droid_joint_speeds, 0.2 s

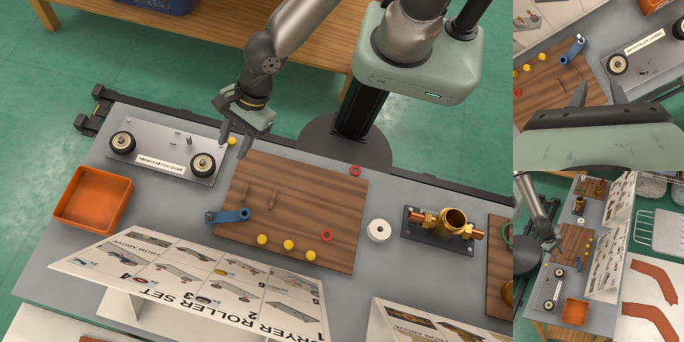R joints 24 25 -15 111 30 23 141, 506 -314 117, 38 -16 -91, -38 -92 1, 42. Torso joints 530. Camera 887 -168 843, -42 -10 -90, -30 95 3

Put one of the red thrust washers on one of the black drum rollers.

[-0.16, -0.37, 0.13, 0.57, 0.02, -0.20, -0.18, 0.62, 0.000]
